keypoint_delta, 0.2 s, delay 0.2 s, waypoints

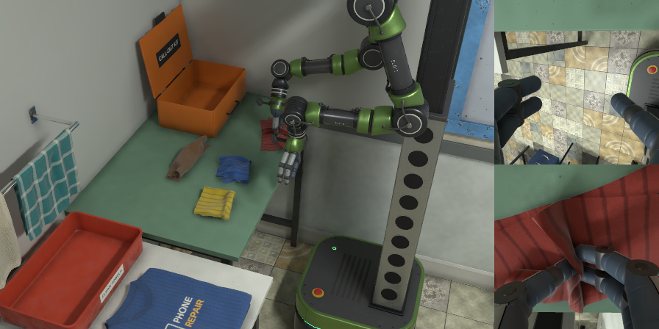R 126 1375 2034, 0 100 1, 23 -1 97, 0, tips 0 -6 142, 12 7 144, -12 6 144. L 146 1282 1625, -18 90 -39, 39 43 81, 69, tips 0 43 146, 12 -42 146, -12 -42 147. Base. Camera 1401, 1 60 80, 100 -1 0

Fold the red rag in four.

R498468500501500501501500501t500513493i500489495m500489495 L500500500503503503498499496t500499500i500500500m500501500 B500500500
